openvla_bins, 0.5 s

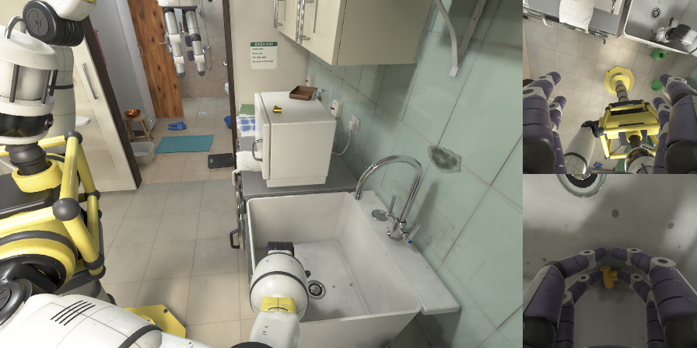R 79 536 1036, 5 81 58, 28 54 -79, 7, tips 29 -18 231, 29 14 229, -29 29 234, -29 -30 234. L -250 -375 861, 0 82 57, 34 53 -78, 202, tips 29 117 235, 29 -117 235, -29 -117 234, -29 117 235. Camera 1059, 0 -82 -57

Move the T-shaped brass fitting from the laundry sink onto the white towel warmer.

137 66 107 135 121 126 8 128 128 128 128 128 128 128 128 128 128 128 128 128 128 128 128 128 128 255 128 128 128 128 128 128 128 128 128 128 128 128
